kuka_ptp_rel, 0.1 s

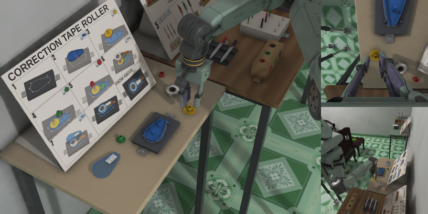R joints 50 105 -81 127 -72 88 -21, 584 100 825, 0 0 -100, 99 14 0, 24. Torso joints 553. Camera 61 898 1755, 44 -55 -71, -78 -62 -1

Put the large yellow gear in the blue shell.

PTP_REL {A1 0.01, A2 -0.23, A3 -0.47, A4 0.12, A5 -0.46, A6 -0.25, A7 0.00}
